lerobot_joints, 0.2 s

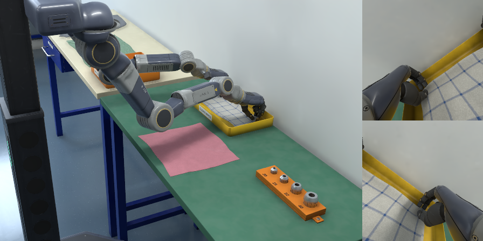R joints -1 38 -19 53 -9 -38 25, 709 -114 24, 29 0 -96, 96 1 29, 6, tips 15 38 123, 24 58 125, 6 59 124, -10 41 61, -22 40 55. L joints -3 37 -15 53 -11 -38 25, 707 115 22, 29 0 -96, -96 -1 -29, 5, tips 15 -38 123, 23 -58 125, 6 -58 125, -10 -41 60, -22 -40 55. Torso joints 653. Base. Camera -265 -1406 858, 40 78 -48, 89 -45 2
{"right_j1.pos": -0.7, "right_j2.pos": 37.7, "right_j3.pos": -18.8, "right_j4.pos": 53.0, "right_j5.pos": -8.9, "right_j6.pos": -37.7, "right_j7.pos": 25.0, "right_grip.pos": 6, "right_thumb_x.pos": 15.2, "right_thumb_y.pos": 37.6, "right_thumb_z.pos": 123.0, "right_index_x.pos": 23.8, "right_index_y.pos": 57.8, "right_index_z.pos": 124.6, "right_middle_x.pos": 6.3, "right_middle_y.pos": 58.8, "right_middle_z.pos": 124.2, "right_ring_x.pos": -9.8, "right_ring_y.pos": 40.9, "right_ring_z.pos": 61.1, "right_little_x.pos": -21.6, "right_little_y.pos": 39.8, "right_little_z.pos": 54.9, "left_j1.pos": -2.8, "left_j2.pos": 36.9, "left_j3.pos": -14.7, "left_j4.pos": 53.4, "left_j5.pos": -11.3, "left_j6.pos": -38.1, "left_j7.pos": 25.1, "left_grip.pos": 5, "left_thumb_x.pos": 15.2, "left_thumb_y.pos": -38.1, "left_thumb_z.pos": 122.9, "left_index_x.pos": 23.2, "left_index_y.pos": -58.2, "left_index_z.pos": 124.8, "left_middle_x.pos": 6.4, "left_middle_y.pos": -58.1, "left_middle_z.pos": 124.6, "left_ring_x.pos": -10.2, "left_ring_y.pos": -41.4, "left_ring_z.pos": 60.0, "left_little_x.pos": -21.6, "left_little_y.pos": -40.0, "left_little_z.pos": 54.9, "t1.pos": 653.3, "forward.pos": 0.0, "left.pos": 0.0, "turn_left.pos": 0.0}

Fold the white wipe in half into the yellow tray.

{"right_j1.pos": -0.5, "right_j2.pos": 37.6, "right_j3.pos": -18.8, "right_j4.pos": 54.7, "right_j5.pos": -8.4, "right_j6.pos": -39.2, "right_j7.pos": 24.3, "right_grip.pos": 22, "right_thumb_x.pos": 15.1, "right_thumb_y.pos": 28.1, "right_thumb_z.pos": 124.5, "right_index_x.pos": 23.8, "right_index_y.pos": 65.2, "right_index_z.pos": 125.5, "right_middle_x.pos": 6.0, "right_middle_y.pos": 65.2, "right_middle_z.pos": 125.7, "right_ring_x.pos": -9.8, "right_ring_y.pos": 40.5, "right_ring_z.pos": 65.7, "right_little_x.pos": -21.5, "right_little_y.pos": 39.3, "right_little_z.pos": 58.6, "left_j1.pos": -2.7, "left_j2.pos": 36.7, "left_j3.pos": -14.7, "left_j4.pos": 55.6, "left_j5.pos": -10.8, "left_j6.pos": -39.9, "left_j7.pos": 24.4, "left_grip.pos": 22, "left_thumb_x.pos": 15.2, "left_thumb_y.pos": -29.1, "left_thumb_z.pos": 124.9, "left_index_x.pos": 24.2, "left_index_y.pos": -64.9, "left_index_z.pos": 125.7, "left_middle_x.pos": 6.1, "left_middle_y.pos": -65.0, "left_middle_z.pos": 125.9, "left_ring_x.pos": -10.2, "left_ring_y.pos": -41.1, "left_ring_z.pos": 62.6, "left_little_x.pos": -21.1, "left_little_y.pos": -39.6, "left_little_z.pos": 59.4, "t1.pos": 653.3, "forward.pos": 0.1, "left.pos": -0.2, "turn_left.pos": 0.0}
